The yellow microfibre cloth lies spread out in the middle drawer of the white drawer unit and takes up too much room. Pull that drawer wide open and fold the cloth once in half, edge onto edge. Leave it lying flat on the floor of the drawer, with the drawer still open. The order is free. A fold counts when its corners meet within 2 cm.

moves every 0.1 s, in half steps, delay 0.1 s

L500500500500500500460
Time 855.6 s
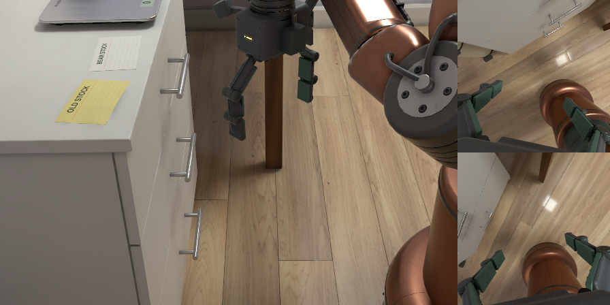C535 R547650572500600500573500568138e627570609 L510635463500600500573500568138e550584385

L499504506499502502460e487492499
L494512517499506506460e468480499
L484528537495512511460e449486513
L475548560494520517460
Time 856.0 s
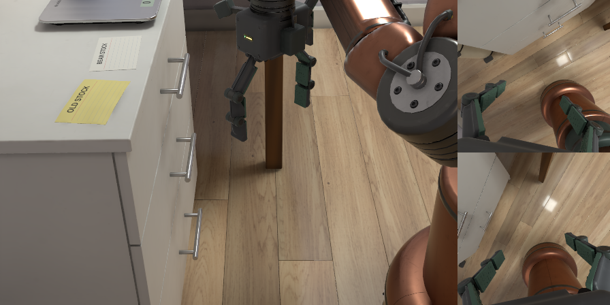C535 R547650572500600500573500568138e627570609 L510636465498600499574502567123e548583385

L464566581492528524460
L458578598489532529460
L452584607489536533460
L452586614489538533460
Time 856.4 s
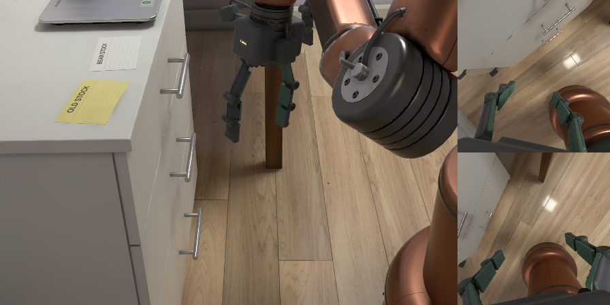C535 R547650572500600500573500568138e627570609 L504646477486599495582515555087e538585393

L452588614489538536460
L451588616489538536461
L451588616489538536500e487552608
L451588616489540533500e492548608
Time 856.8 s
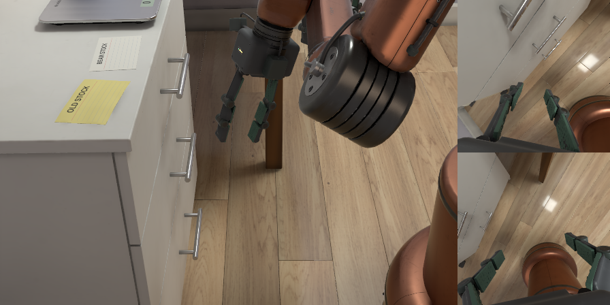C535 R547650572500600500573500568138e627570609 L496660495466594493587534537051e531593410

L453588617489540533500e494540607
L451588616489540533500e492532608
L454584612491538534500e493526606
L457580607490536531500
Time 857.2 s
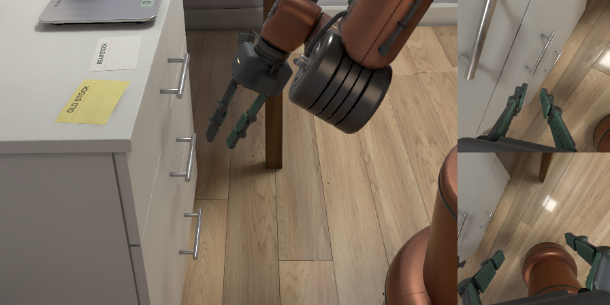C535 R547650572500600500573500568138e627570609 L489673511451587495585549518034e529600427

L466568589493530526500
L474550569495524520500
L484532542497516512500
hold
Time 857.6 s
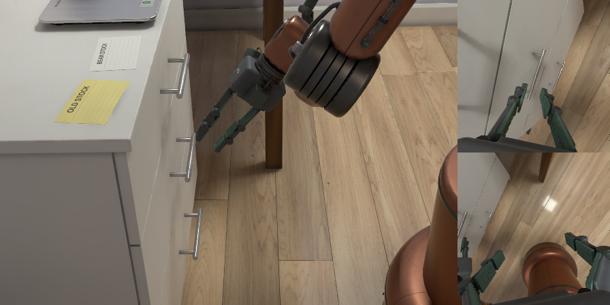C535 R547650572500600500573500568138e627570609 L482685527437577500577563500034e529603443

hold
hold
hold
hold
L493508500
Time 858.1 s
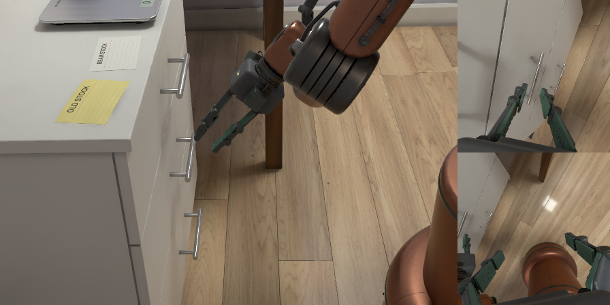C535 R547650572500600500573500568138e627570609 L482686528436576502576564497034e529604445

L486518500
L470534503
L461546502
L456550503
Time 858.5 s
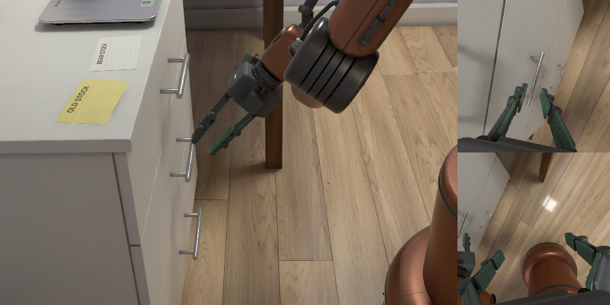C535 R547650572500600500573500568138e627570609 L480689528436577502576564497034e529604446

L458548502
L466540502
L474532500
L483520501
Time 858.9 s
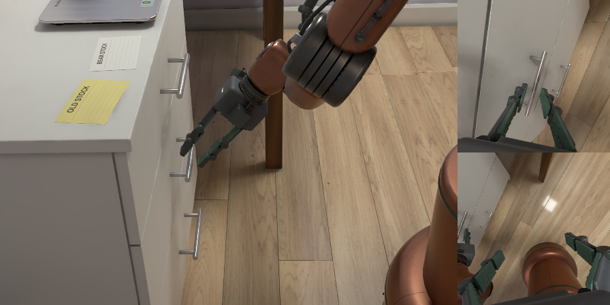C535 R547650572500600500573500568138e627570609 L473696529436576501576564498034e529604451

hold
hold
L500500500500500500466
hold
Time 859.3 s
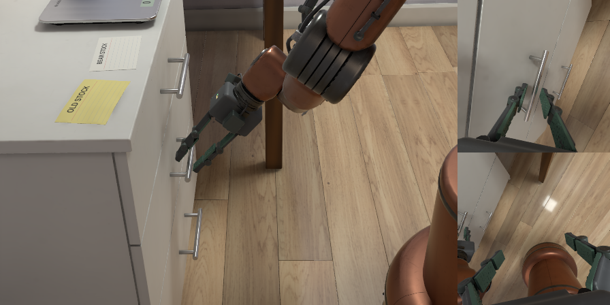C535 R547650572500600500573500568138e627570609 L471699529436577502577564498034e529604453

hold
hold
hold
hold
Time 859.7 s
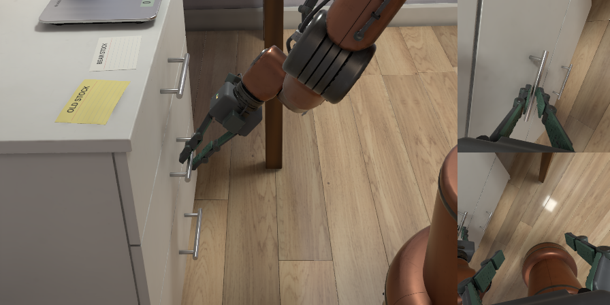C535 R547650572500600500573500568138e627570609 L471699529436577502577564498012e529604453

hold
hold
hold
hold
